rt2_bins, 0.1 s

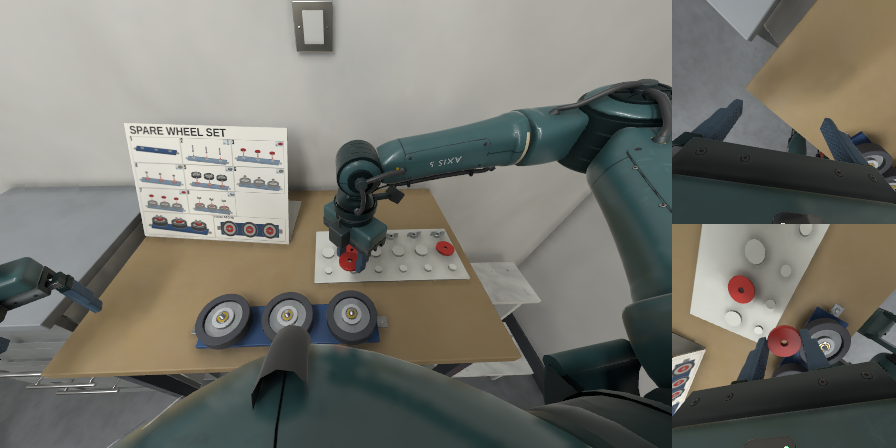R 378 -91 109, 0 0 -100, -84 -54 0, 44. L 337 430 105, -1 0 -100, 39 -92 0, 109. Base. Head -10 45. Camera 110 -14 483, 70 -12 -70, -17 -99 0

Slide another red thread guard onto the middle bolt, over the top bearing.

0 119 147 128 128 128 128 175 128 128 128 128 128 128 1 128 128 128 128 128
